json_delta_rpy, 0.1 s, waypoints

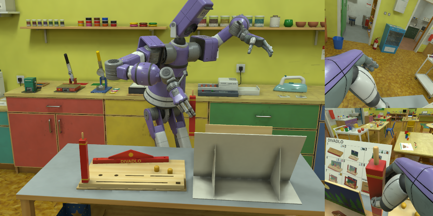R 556 -255 267, 31 45 -84, 82 -57 0, 22, tips 15 29 124, 23 66 125, 7 66 125, -10 42 56. L 477 244 513, 64 -40 -66, -53 -85 0, 96, tips 15 12 123, 21 -106 124, 4 -106 125, -13 -107 122. Base. Camera 1771 -1136 704, -83 49 -27, 51 86 0

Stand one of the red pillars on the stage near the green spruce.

{"right": {"position": {"x": -0.2, "y": 0.7, "z": 0.1}, "rotation": {"roll": 0.1, "pitch": 0.3, "yaw": 0.1}, "grip": 0.08, "thumb": {"thumb_x": 2.8, "thumb_y": 27.1, "thumb_z": -10.0}, "index": {"index_x": -1.6, "index_y": -13.1, "index_z": -3.9}, "middle": {"middle_x": -1.3, "middle_y": -13.8, "middle_z": -6.0}, "ring": {"ring_x": 0.1, "ring_y": -0.7, "ring_z": 0.3}}, "left": {"position": {"x": -0.3, "y": 1.0, "z": -0.7}, "rotation": {"roll": -0.1, "pitch": -0.1, "yaw": 0.1}}, "base": {"forward": -12.7, "left": 30.9, "turn_left": 1.4}}
